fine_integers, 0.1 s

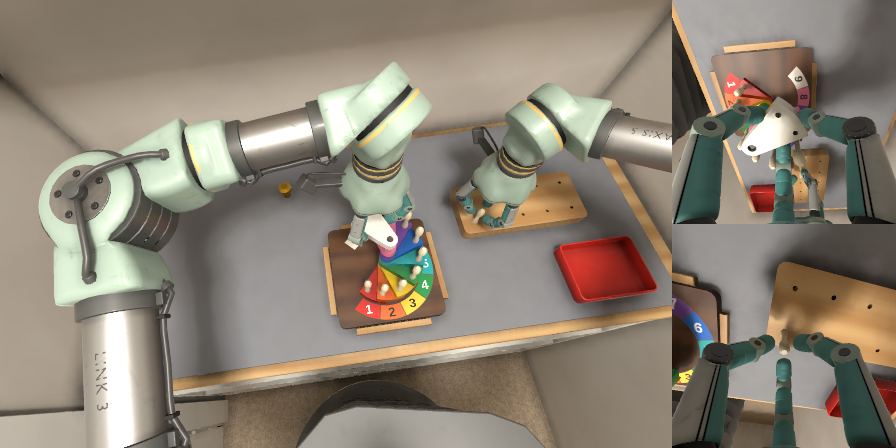R 560 -152 89, 0 0 -100, -12 -99 0, 24, tips 0 -20 146, 17 10 147, -17 10 147. L 492 63 179, 0 1 -100, 81 58 1, 40, tips 0 26 146, 26 -15 146, -24 -15 146. Base. Camera 241 81 683, 43 7 -90, 5 -100 -5
55974,-15187,8928,-31336,1950,-29,2356,0,-1981,14630,1733,979,14684,-1709,964,14681,49183,6290,17862,-14319,-27873,-168,4046,0,2615,14575,2629,-1532,14615,-2405,-1455,14553,0,0,0

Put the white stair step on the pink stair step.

55916,-15136,8189,-31342,1950,-26,2378,0,-1925,14634,1738,994,14680,-1725,962,14678,49122,6334,17237,-14321,-27872,-167,2544,100,1615,14275,729,-732,13815,-831,-830,13879,5,0,3
